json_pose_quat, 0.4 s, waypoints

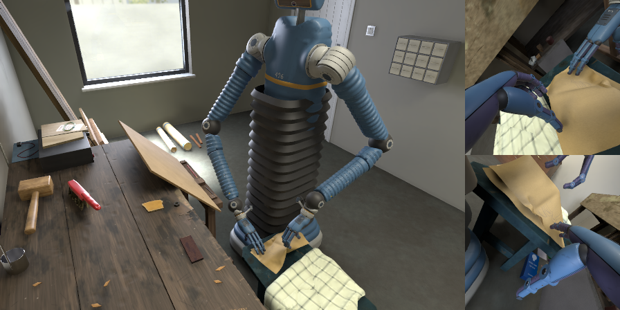R 331 132 325, -2 23 -97, 9 97 23, 116, tips 16 -20 141, 26 153 119, 4 172 118, -16 157 118. L 244 344 477, 0 0 -100, -100 0 0, 71, tips 15 1 143, 23 -84 142, 6 -85 142, -10 -87 137. Camera 1142 1066 1569, -51 -71 -48, -81 58 1
{"right": {"position": [0.331, 0.132, 0.325], "rotation": [0.013, -0.045, -0.992, -0.115], "gripper": 0.116, "thumb": [0.016, -0.020, 0.141], "index": [0.026, 0.153, 0.119], "middle": [0.004, 0.172, 0.118], "ring": [-0.016, 0.157, 0.118]}, "left": {"position": [0.244, 0.344, 0.477], "rotation": [0.002, -0.709, 0.705, -0.001], "gripper": 0.071, "thumb": [0.015, 0.001, 0.143], "index": [0.023, -0.084, 0.142], "middle": [0.006, -0.085, 0.142], "ring": [-0.010, -0.087, 0.137]}}

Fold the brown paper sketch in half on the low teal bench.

{"right": {"rotation": [0.014, -0.045, -0.993, -0.112], "thumb": [0.015, -0.020, 0.142], "index": [0.026, 0.152, 0.120], "ring": [-0.017, 0.155, 0.119]}, "left": {"position": [0.242, 0.344, 0.452], "rotation": [0.004, -0.709, 0.705, -0.002], "gripper": 0.075, "thumb": [0.015, 0.004, 0.142], "index": [0.023, -0.087, 0.142], "middle": [0.006, -0.087, 0.142]}}
